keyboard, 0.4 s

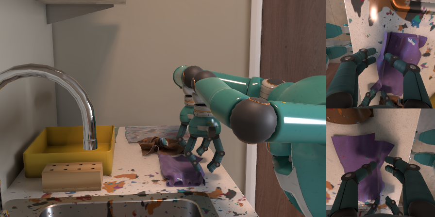R 96 369 1242, 1 100 1, 99 -1 12, 18, tips 0 -18 145, 12 17 147, -12 18 146. L 113 371 1090, 0 100 0, -99 0 -11, 19, tips 0 18 146, 12 -18 146, -12 -18 146. Base. Camera 412, 0 18 98, 100 1 0

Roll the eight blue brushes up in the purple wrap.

R> f19 z2 L> f19
